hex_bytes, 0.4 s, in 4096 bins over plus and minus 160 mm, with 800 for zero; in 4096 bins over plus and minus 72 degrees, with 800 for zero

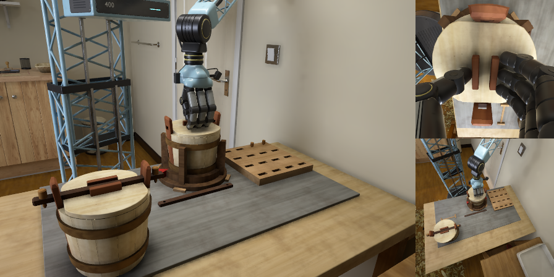R -38 262 914, 1 100 -1, 50 -1 -87, 40, tips 0 -32 175, 30 31 178, 0 31 178, -30 31 178. Base. Camera 471, 1 34 94, 100 -3 0

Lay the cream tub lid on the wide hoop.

80080080080080080098B80077980A80083C8008008677FF80086C7FF800800800
